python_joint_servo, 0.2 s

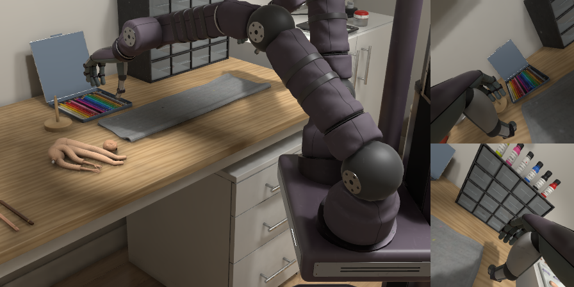R joints -25 4 -107 97 61 33 -80, 227 -759 884, 18 -19 -97, 68 -69 26, 59, tips 15 5 140, 21 79 140, 4 79 140, -13 80 136, -27 83 121. L joints -57 61 -18 63 0 20 2, 639 -346 884, 18 -19 -97, -68 68 -26, 60, tips 15 -5 139, 21 -79 141, 4 -80 141, -13 -80 136, -27 -83 121. Torso joints 349. Camera 395 1195 1469, -3 -90 -44, -100 2 2
right.servo_j([-0.430, 0.075, -1.867, 1.700, 1.071, 0.576, -1.397])
right.gripper.move(0.059)
right.move_thumb(0.015, 0.005, 0.140)
right.move_index(0.021, 0.079, 0.140)
right.move_middle(0.004, 0.079, 0.140)
right.move_ring(-0.013, 0.080, 0.136)
right.move_little(-0.027, 0.083, 0.121)
left.servo_j([-1.003, 1.073, -0.309, 1.093, 0.002, 0.345, 0.043])
left.gripper.move(0.060)
left.move_thumb(0.015, -0.005, 0.139)
left.move_index(0.021, -0.079, 0.141)
left.move_middle(0.004, -0.080, 0.141)
left.move_ring(-0.013, -0.080, 0.136)
left.move_little(-0.027, -0.083, 0.121)
torso.move(0.349)

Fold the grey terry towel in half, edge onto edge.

finish()
